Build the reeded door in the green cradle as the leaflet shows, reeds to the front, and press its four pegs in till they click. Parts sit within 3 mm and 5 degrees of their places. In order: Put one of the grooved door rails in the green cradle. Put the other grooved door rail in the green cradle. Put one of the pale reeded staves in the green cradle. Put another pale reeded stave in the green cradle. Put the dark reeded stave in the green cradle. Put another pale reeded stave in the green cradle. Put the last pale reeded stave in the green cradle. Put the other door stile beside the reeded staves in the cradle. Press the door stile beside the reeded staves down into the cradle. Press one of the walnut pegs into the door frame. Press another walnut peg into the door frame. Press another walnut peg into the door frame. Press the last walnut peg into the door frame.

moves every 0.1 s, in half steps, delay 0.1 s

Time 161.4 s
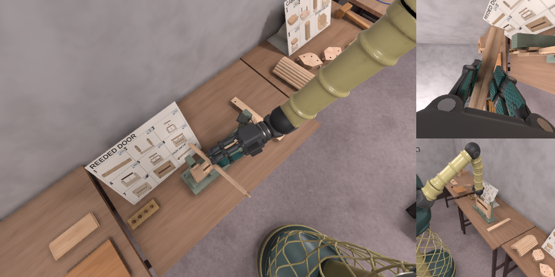C567 R505644296413528459537591482031e602516320

R521498505435526490500e557546564
R523500506433526491500e553548559
R523502508433524491500e552548555
R523502508433522489500e554550553
R521502509435522490500e555550549
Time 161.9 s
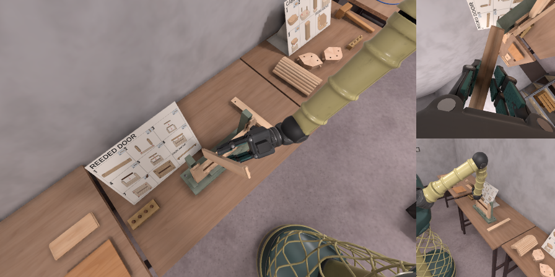C567 R510644298406514469533556424031e616528336

R521506509433522491500
R520510511432522493500
R516512515432522493500
R514516514434522494500
R508516513434524496500
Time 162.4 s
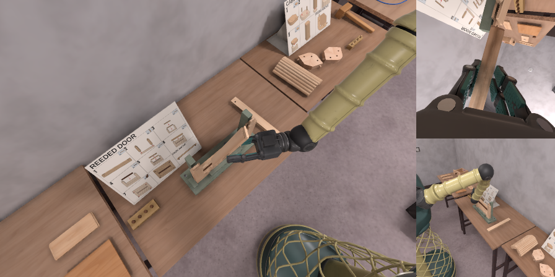C567 R515646301401506484516495401031e630543349

R504518513434524498500
R500522512435524500500
R498524512437526500500
R496522514437526502500
R494522513436528506500
